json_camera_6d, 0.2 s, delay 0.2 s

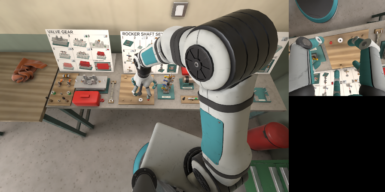R -5 -47 816, 0 44 90, -42 -81 40, 105, tips 0 -65 147, 55 -18 147, 34 47 147, -34 47 147, -57 -19 147. Base. Camera 1705, 0 -44 -90
{"arm": {"position": [-0.005, -0.047, 0.816], "rotation": [-0.907, 0.378, -0.188, -0.422, -0.815, 0.397], "gripper": 0.105, "thumb": [0.000, -0.065, 0.147], "index": [0.055, -0.018, 0.147], "middle": [0.034, 0.047, 0.147], "ring": [-0.034, 0.047, 0.147], "little": [-0.057, -0.019, 0.147]}, "base": [0.000, 0.000, 0.000]}

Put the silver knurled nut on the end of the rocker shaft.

{"arm": {"position": [-0.026, -0.002, 0.888], "rotation": [-0.843, 0.482, -0.238, -0.537, -0.759, 0.368], "gripper": 0.074, "thumb": [0.000, -0.052, 0.147], "index": [0.037, -0.013, 0.147], "middle": [0.023, 0.031, 0.147], "ring": [-0.023, 0.032, 0.147], "little": [-0.040, -0.012, 0.147]}, "base": [0.000, 0.000, 0.000]}
